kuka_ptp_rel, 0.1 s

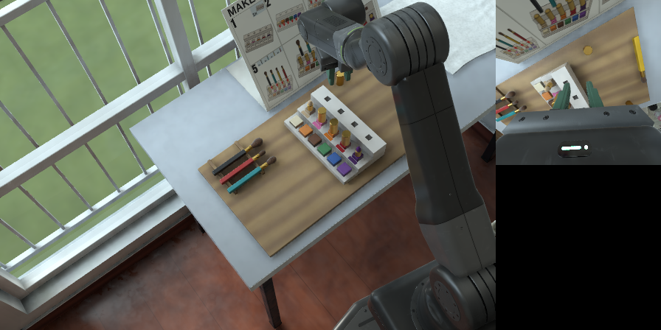R joints 1 53 68 0 58 9, 656 -77 123, 0 0 -100, -17 -98 0, 31. Torso joints 419. Base. Camera -56 379 1251, 46 -12 -88, -42 -90 -10

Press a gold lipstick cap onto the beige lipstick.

PTP_REL {A1 0.92, A2 2.62, A3 -3.86, A4 0.08, A5 1.36, A6 -2.21}
